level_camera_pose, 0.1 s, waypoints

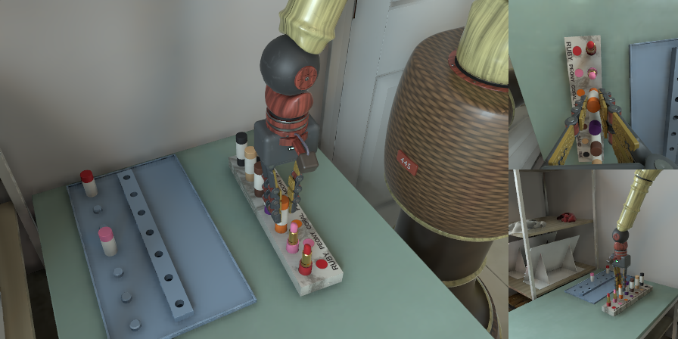R 48 607 583, 0 100 1, -93 0 -37, 21. Base. Camera 1480, 0 67 74, 100 0 0
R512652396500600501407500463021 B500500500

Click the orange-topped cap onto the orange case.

R512654396500600501407500464000
